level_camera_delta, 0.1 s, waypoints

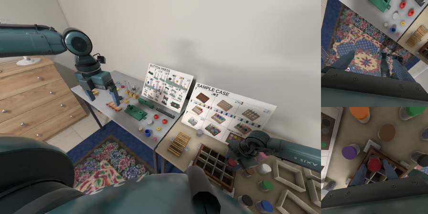R 358 569 206, -1 100 0, 16 0 -99, 48. L -230 278 341, 0 100 0, 96 0 -28, 110. Base. Head 16 43. Camera 1406, 0 68 73, 100 0 0

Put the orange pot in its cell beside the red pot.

R502483500500501499500 L500501500 B500501500
